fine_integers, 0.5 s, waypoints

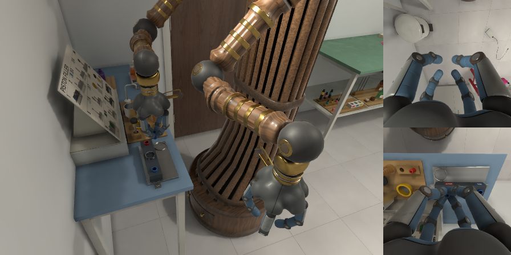R 537 61 920, -2 -1 -100, 83 56 -2, 7, tips 0 -12 178, 13 0 178, 0 15 179, -14 0 179. L 415 546 924, -1 -2 -100, -86 -50 2, 40, tips 0 30 179, 30 0 179, 0 -30 179, -30 0 179. Base. Camera 775 732 1514, -40 -66 -63, -86 50 2
53673,6053,92004,-14681,-27667,245,746,0,-1240,17827,1349,32,17825,-10,1466,17862,-1353,29,17875,41538,54591,92436,27062,-15541,-81,3969,0,2970,17893,2961,12,17854,0,-2958,17854,-2966,12,17854,0,0,0

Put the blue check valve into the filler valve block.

58722,16558,92758,-14844,-27657,2,0,0,648,16575,-1329,33,15949,-6,-1421,15873,1539,31,15884,41552,54644,92388,27046,-15530,-77,4023,0,2996,17904,2999,2,17870,0,-2994,17869,-3002,2,17869,-7,-3,-1
